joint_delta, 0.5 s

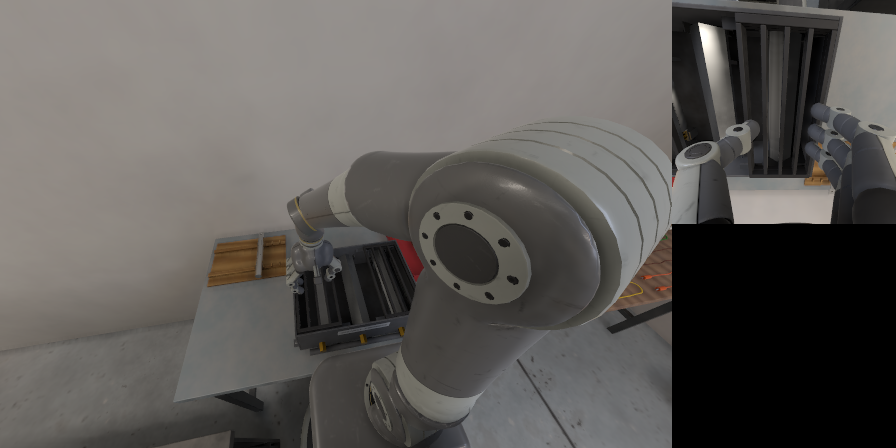R joints -11 0 11 133 -11 54 -84, 388 146 174, 0 4 -100, 0 100 4, 66, tips 0 -46 176, 30 43 178, 0 43 178, -30 43 178. Torso joints 742. Base. Camera 19 143 788, 68 -12 -72, -18 -98 0

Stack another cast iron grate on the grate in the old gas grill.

R499532500517510443520499t500500500i500500500m500500500r500500500 B500500500
